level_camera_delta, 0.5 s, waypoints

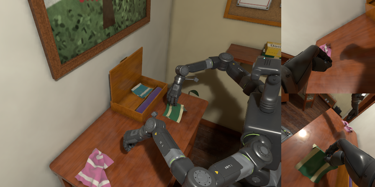R 228 890 1017, 0 100 0, -48 0 -88, 0, tips 15 38 124, 22 52 126, 5 52 125, -13 48 122, -27 49 109. L -45 864 663, -7 100 2, 97 7 -23, 0, tips 15 -41 125, 21 -51 126, 4 -50 125, -13 -51 122, -27 -53 109. Camera 982, 0 62 78, 100 0 0

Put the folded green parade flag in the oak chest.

R493425501500522500500t502522491i498487494m500494497r500499500l500500500 L500500500t500497499i500503499m500501499r500500500l500500500
